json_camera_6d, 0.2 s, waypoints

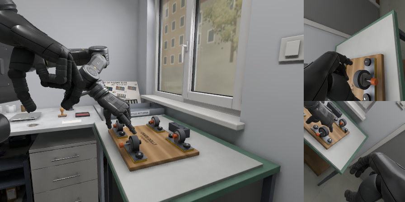R -181 3 284, -2 99 15, 82 -7 57, 37, tips 15 21 124, 24 72 125, 6 73 125, -10 40 66, -22 39 59. L -114 103 599, 16 86 48, -88 -9 46, 70, tips 15 11 123, 15 -104 124, 6 -44 74, -10 -40 66, -21 -39 59. Base. Camera 335, 2 -99 -15
{"right": {"position": [-0.181, 0.003, 0.284], "rotation": [-0.578, -0.136, 0.804, 0.816, -0.075, 0.574], "gripper": 0.037, "thumb": [0.015, 0.021, 0.124], "index": [0.024, 0.072, 0.125], "middle": [0.006, 0.073, 0.125], "ring": [-0.010, 0.040, 0.066], "little": [-0.022, 0.039, 0.059]}, "left": {"position": [-0.114, 0.103, 0.599], "rotation": [-0.439, 0.498, -0.748, -0.883, -0.087, 0.460], "gripper": 0.070, "thumb": [0.015, 0.011, 0.123], "index": [0.015, -0.104, 0.124], "middle": [0.006, -0.044, 0.074], "ring": [-0.010, -0.040, 0.066], "little": [-0.021, -0.039, 0.059]}, "base": [0.000, 0.000, 0.000]}

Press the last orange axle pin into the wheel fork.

{"right": {"position": [-0.181, 0.004, 0.284], "rotation": [-0.578, -0.138, 0.804, 0.816, -0.074, 0.574], "gripper": 0.037, "thumb": [0.014, 0.021, 0.124], "index": [0.024, 0.072, 0.126], "middle": [0.006, 0.072, 0.125], "ring": [-0.010, 0.040, 0.066], "little": [-0.021, 0.039, 0.059]}, "left": {"position": [-0.103, 0.102, 0.605], "rotation": [-0.177, 0.408, -0.896, -0.984, -0.039, 0.176], "gripper": 0.070, "thumb": [0.015, 0.011, 0.123], "index": [0.015, -0.104, 0.124], "middle": [0.006, -0.044, 0.074], "ring": [-0.010, -0.040, 0.066], "little": [-0.021, -0.039, 0.058]}, "base": [0.000, 0.000, 0.000]}
